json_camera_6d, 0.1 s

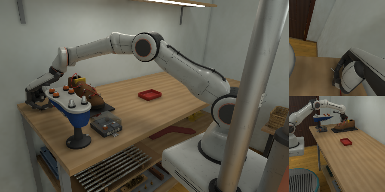R -498 66 958, -5 92 38, -99 -1 -12, 0, tips 24 55 155, 27 75 156, 9 62 97, -14 58 87, -30 58 78. Base. Camera 445, 4 -93 -37
{"arm": {"position": [-0.498, 0.066, 0.958], "rotation": [0.113, 0.382, -0.917, -0.992, -0.006, -0.124], "gripper": 0.000, "thumb": [0.024, 0.055, 0.155], "index": [0.027, 0.075, 0.156], "middle": [0.009, 0.062, 0.097], "ring": [-0.014, 0.058, 0.087], "little": [-0.030, 0.058, 0.078]}, "base": [0.000, 0.000, 0.000]}

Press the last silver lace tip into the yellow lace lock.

{"arm": {"position": [-0.498, 0.072, 0.960], "rotation": [0.112, 0.382, -0.917, -0.992, -0.007, -0.124], "gripper": 0.000, "thumb": [0.024, 0.056, 0.154], "index": [0.027, 0.074, 0.156], "middle": [0.009, 0.062, 0.097], "ring": [-0.014, 0.058, 0.086], "little": [-0.030, 0.057, 0.078]}, "base": [0.000, 0.000, 0.000]}
